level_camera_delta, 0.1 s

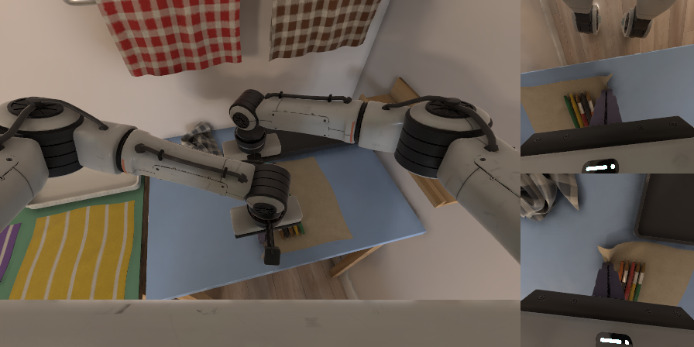R -18 558 341, 1 100 -4, 98 0 22, 2. L 9 556 187, -1 100 5, -98 0 -22, 2. Base. Head 0 56. Camera 574, 0 83 56, 100 0 0

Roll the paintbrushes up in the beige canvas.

R485500496500500500503 L485501496500500500498 B500500500
